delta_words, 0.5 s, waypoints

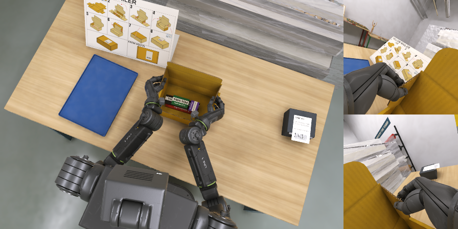R 189 1179 408, 5 35 94, 100 -1 -6, 0, tips 14 33 104, 18 45 105, 3 44 106, -10 43 102, -22 42 92. L -25 1177 495, 63 35 70, 74 0 -67, 0, tips 13 -31 104, 17 -43 106, 3 -43 105, -10 -44 102, -23 -44 91. Base. Camera 2165, 1 96 28, 100 -1 0

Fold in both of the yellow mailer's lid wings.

R left 14 down 33 near 28 tipaway 3 open 1t499511496i499493498m501496498r500501500l500500500 L left 8 down 34 near 29 tipaway 2 tipright 2t500489496i500508496m500503498r500500500l500500501 B500500500
